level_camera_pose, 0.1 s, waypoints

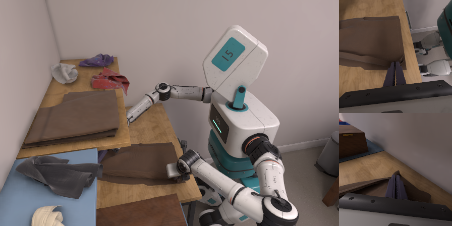R -349 787 706, -48 50 -72, -83 1 56, 4. L 53 778 659, -12 87 47, 97 0 25, 5. Base. Camera 1575, 1 55 83, 100 -3 0
R413697427452550428417501556004 L513695415488587547597500525005 B500500500

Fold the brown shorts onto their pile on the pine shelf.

R413697427451550429418500557014 L514695415488587547597500524012
